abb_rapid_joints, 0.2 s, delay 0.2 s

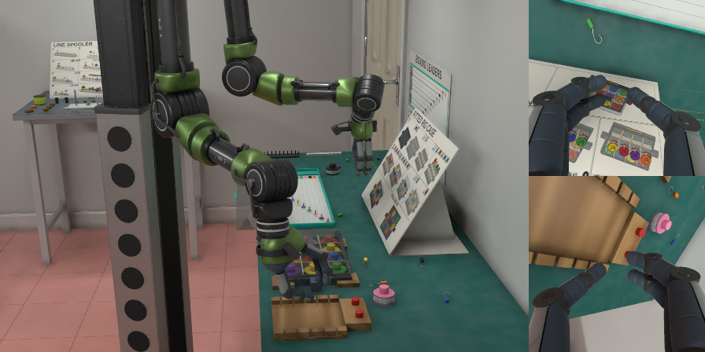R joints 41 -7 92 -5 -76 -86, 403 -411 92, 49 33 -81, 50 65 57, 23, tips 0 -21 145, 12 19 147, -12 19 146. L joints -6 -3 93 -37 -107 -69, 416 251 123, 0 0 -100, -36 93 0, 23, tips 0 21 145, 12 -20 147, -12 -20 146. Torso joints 814. Base. Camera 611 -1600 721, -23 92 -32, 97 24 -3
T_ROB_R: MoveAbsJ [41.4,-7.1,92.2,-5.2,-76.5,-86.1], vmax, fine, tool0;
T_ROB_R: g_MoveTo 23.3;
T_ROB_R: Set_thumb [0.0,-21.0,145.1];
T_ROB_R: Set_index [11.5,19.4,146.6];
T_ROB_R: Set_middle [-11.5,19.4,146.4];
T_ROB_L: MoveAbsJ [-5.6,-2.8,93.5,-37.0,-107.3,-69.5], vmax, fine, tool0;
T_ROB_L: g_MoveTo 23.4;
T_ROB_L: Set_thumb [0.0,20.5,145.0];
T_ROB_L: Set_index [11.5,-19.9,146.5];
T_ROB_L: Set_middle [-11.5,-20.1,146.2];
Set_torso [814.2];
Set_base [0.0,0.0,0.0];

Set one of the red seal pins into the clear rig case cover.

T_ROB_R: MoveAbsJ [31.1,-5.9,90.6,-12.2,-65.7,-107.2], vmax, fine, tool0;
T_ROB_R: g_MoveTo 23.4;
T_ROB_R: Set_thumb [0.0,-21.1,145.1];
T_ROB_R: Set_index [11.5,19.2,145.9];
T_ROB_R: Set_middle [-11.5,19.9,146.4];
T_ROB_L: Set_thumb [0.0,19.8,145.4];
T_ROB_L: Set_index [11.5,-19.5,146.6];
T_ROB_L: Set_middle [-11.5,-19.7,146.3];
Set_base [0.0,-0.1,0.0];
